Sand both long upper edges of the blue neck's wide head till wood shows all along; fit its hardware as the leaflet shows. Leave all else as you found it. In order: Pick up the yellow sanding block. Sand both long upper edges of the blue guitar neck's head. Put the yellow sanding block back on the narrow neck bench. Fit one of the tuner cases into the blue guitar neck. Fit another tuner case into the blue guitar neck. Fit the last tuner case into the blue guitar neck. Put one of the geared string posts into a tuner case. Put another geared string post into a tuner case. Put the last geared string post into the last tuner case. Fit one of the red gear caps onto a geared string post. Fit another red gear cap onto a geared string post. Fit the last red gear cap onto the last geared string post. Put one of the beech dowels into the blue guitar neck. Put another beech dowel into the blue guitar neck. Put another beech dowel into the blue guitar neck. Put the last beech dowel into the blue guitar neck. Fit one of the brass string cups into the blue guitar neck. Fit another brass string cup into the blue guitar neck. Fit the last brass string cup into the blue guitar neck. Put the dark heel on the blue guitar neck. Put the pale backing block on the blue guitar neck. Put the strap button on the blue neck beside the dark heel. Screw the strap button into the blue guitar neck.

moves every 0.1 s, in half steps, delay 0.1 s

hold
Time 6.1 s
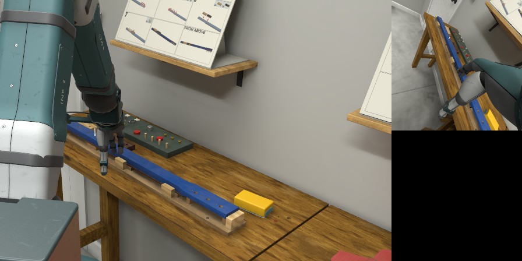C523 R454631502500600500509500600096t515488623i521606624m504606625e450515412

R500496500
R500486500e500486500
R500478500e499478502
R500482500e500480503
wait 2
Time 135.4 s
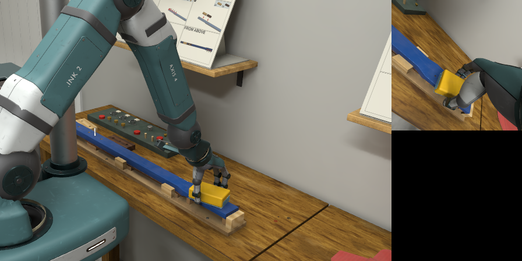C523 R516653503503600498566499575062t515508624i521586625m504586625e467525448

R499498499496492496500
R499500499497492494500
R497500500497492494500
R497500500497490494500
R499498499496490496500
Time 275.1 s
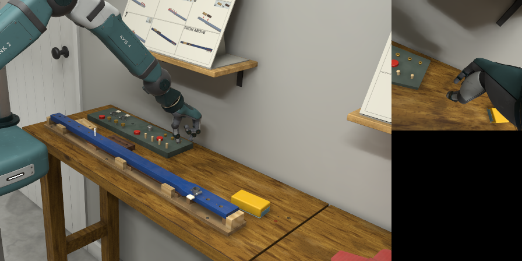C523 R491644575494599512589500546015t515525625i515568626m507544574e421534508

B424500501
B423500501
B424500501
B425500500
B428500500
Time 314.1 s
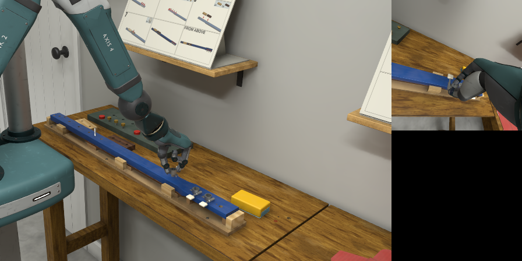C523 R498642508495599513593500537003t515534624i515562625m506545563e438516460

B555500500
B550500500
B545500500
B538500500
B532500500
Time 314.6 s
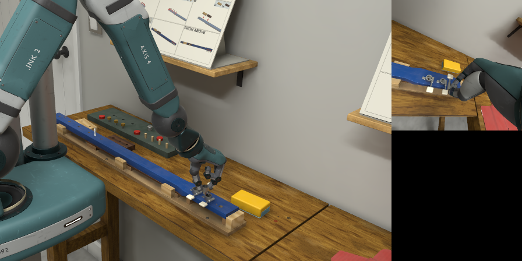C523 R517642488495599513593500537003t515534624i515562625m506545563e455516443

B526500500
B520500500
B513500500
B506500500
hold
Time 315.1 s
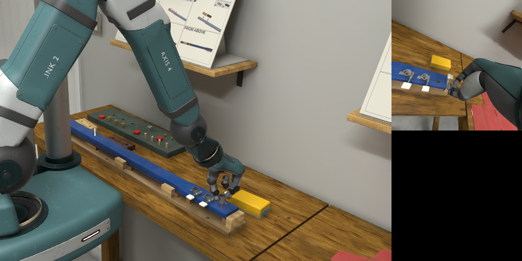C523 R524642482495599513593500537003t515534624i515562625m506545563e462516436

hold
hold
hold
R500500503490488502500
R500500508479474502500
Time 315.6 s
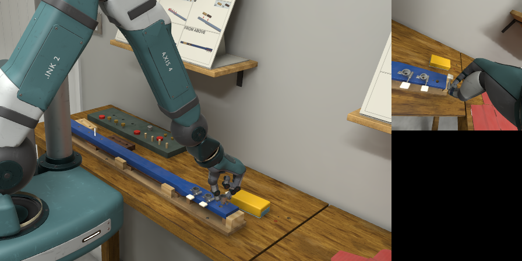C523 R524642482495599512593500538003t515534624i515562625m506545563e462516437

R500502514466456503500
R500504517456440505500
R499504518452428506500
R497504520455424509500
R496506518456422511500
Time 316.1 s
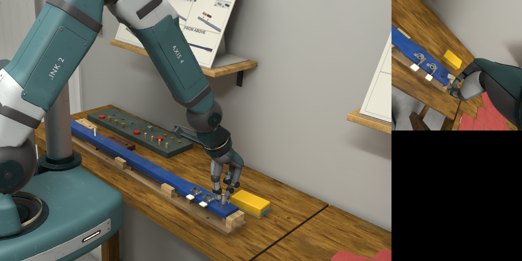C523 R524643484494597475564523573003t515534624i515562625m506545563e464519441

R496506518461420512500t501517495
R495506517463418515500
R496506516466418518500
R495506514471418519500
R496506513473418522500
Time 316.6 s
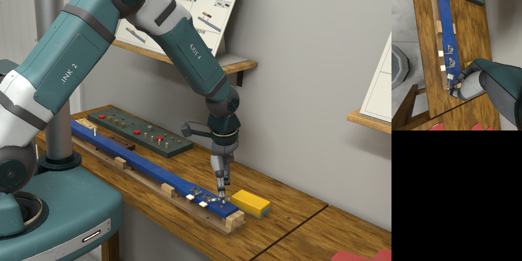C523 R524644487512584446500554584004t515534625i515561625m506545563e470526450

R495504511476418524500
R496504510479418527500
R497504509484420531500
R497504509486420534500
R499504507489422537500
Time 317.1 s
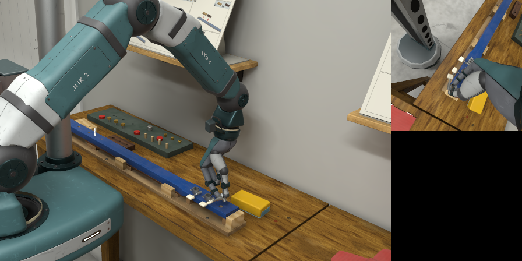C523 R523645490533579449435558548004t515534625i515561625m506545563e475536458

R499502507492424540500
R500502508495428543500
R500502508499430544500
R502504507502432547500
R503502508505434549500
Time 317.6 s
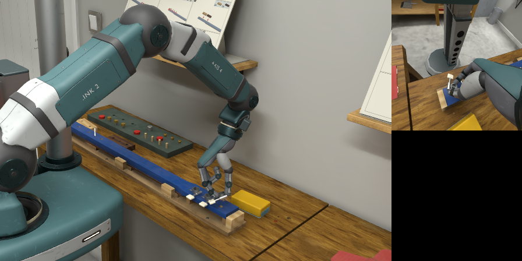C523 R523646493530590467405528491004t515534625i515561625m506545563e480548464

R503502508506440551500
R502504510508448549500
R496510513506464534500
R489514517505478518500
R487510513
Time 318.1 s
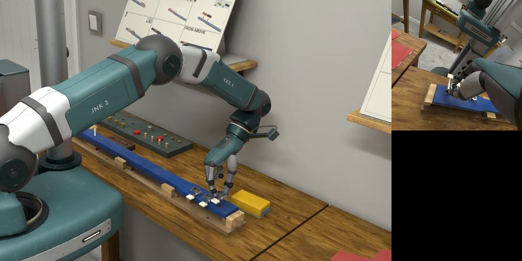C523 R522648496504598481414494449004t515534625i516561625m506545563e484561468

hold
R500500500
hold
hold
R503502497501502496500
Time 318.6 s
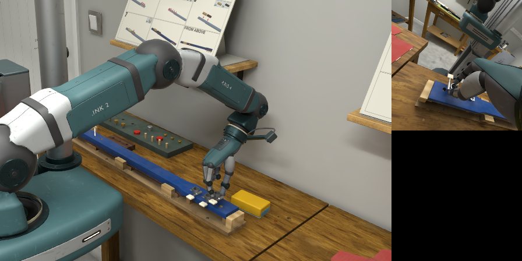C523 R522649497504598482415494448004t515534625i516561625m506545563e484561469

R506506491503506494500
R508506489501506493500
R508508489501506493500
R507508490503506494500t502518493i503484494
R506510491503504494500
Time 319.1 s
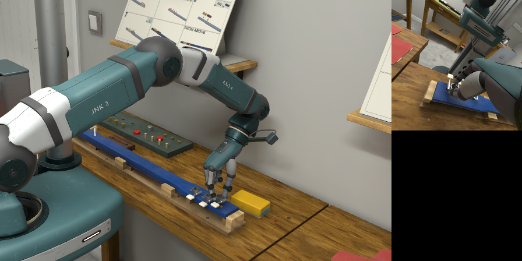C523 R524651495508598483412499452004t515534625i516561625m506545563e484559467

hold
R500504500
hold
R501500501
R503500500
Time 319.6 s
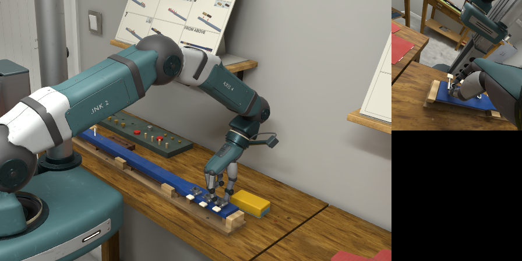C523 R524651494510598484412501453004t515534624i516561625m506545563e484559467

R503500497500502500500
R501500496
hold
R497500497
hold
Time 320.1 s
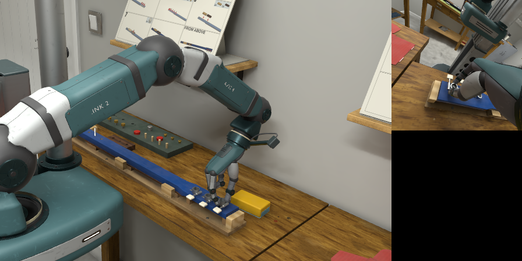C523 R525652494510598484411501454004t515534624i516562625m506545563e485559466

R496502501
hold
R497500503500500500500
hold
R500500503
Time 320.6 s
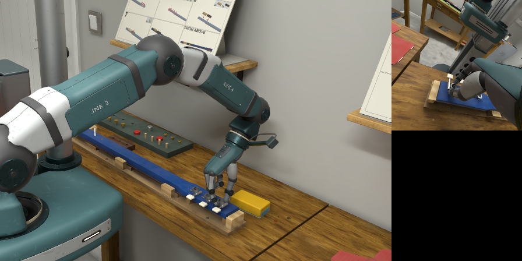C523 R524652494510598483411501454004t515534624i516562625m506545563e484559467

R503500500
R504500499
hold
hold
R499502499
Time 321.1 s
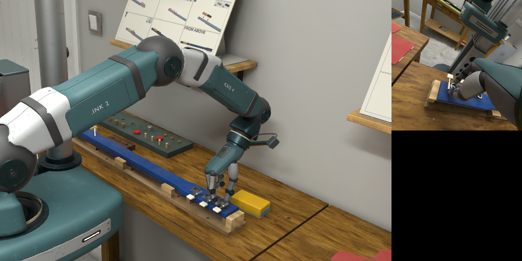C523 R525652494510598483411501454003t515534624i516562625m506545563e485559467

hold
hold
hold
hold
hold
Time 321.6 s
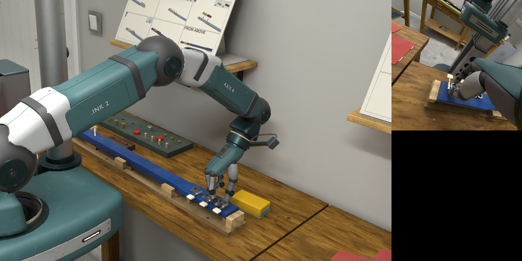C523 R524652494510598483411501454004t515534624i516562625m506545563e485559467

hold
hold
R497502500
R497506500t503517494
hold
hold
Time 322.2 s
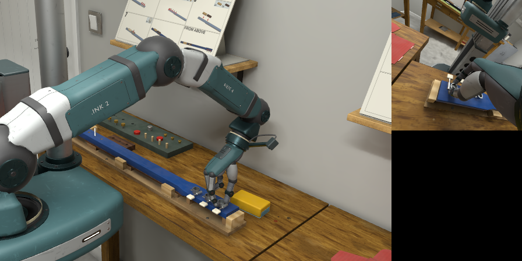C523 R524653494510598483411501454004t516534624i516562625m506545563e485559467

R500500500
hold
Rt501513496i501487496
Rt500504499i500496499
Rt500499500i500501500
Rt500497500i501503500
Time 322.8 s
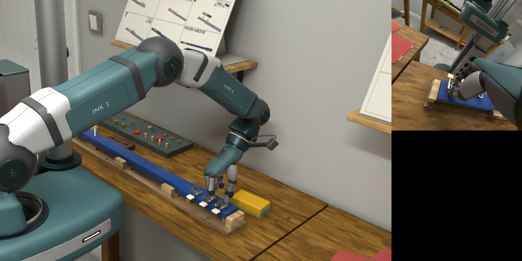C523 R524653494510598483411501454005t516533624i515562625m506545563e485559467

Rt500497500i501503500
hold
Rt500496500i500501500m500500502
Ri499500500m500499506
Ri499501500
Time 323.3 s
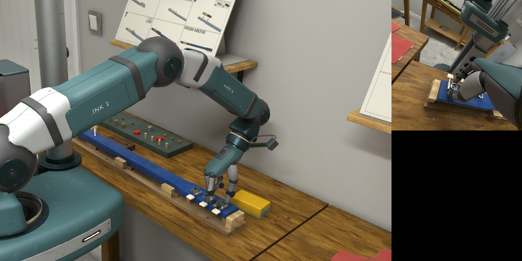C523 R524653494510598483411501454011t516529624i516566625m506545564e485559467

R497492500t499499500m500500506
R497484500m500501504
R497480500500498500500m500501503
R497482500m500500502
Rm500500502
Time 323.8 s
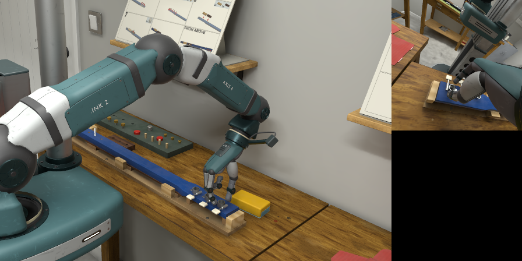C523 R524650494510598484412501453013t515527624i515567625m507544572e484557467

R500496500500500500500
Rm500500502
Rt500505500i500496500
hold
Rt500505500i500496500
Rt500504500i500496500
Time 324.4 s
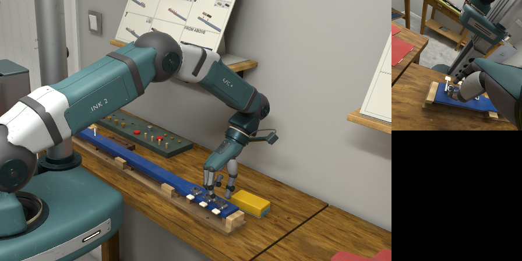C523 R524649494510598484412501453007t515531624i515564625m507544574e484557466

Rt500504500i500496500
Rt500504500i500496500
Rt500504500i501496500
Rt500504500i501496500
Rt500504500i501495500
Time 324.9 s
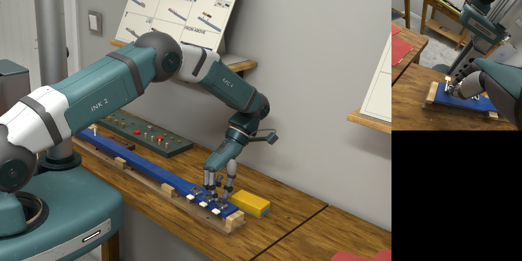C523 R524649494510598484412501453000t515537624i516557625m507544574e484557466

Rt500505500i500496500
Rt500505500i500495500
Rt500503499i500496499
R500502500t501514494i502485494m500499498
R500508500t502519492i504481492m500500497
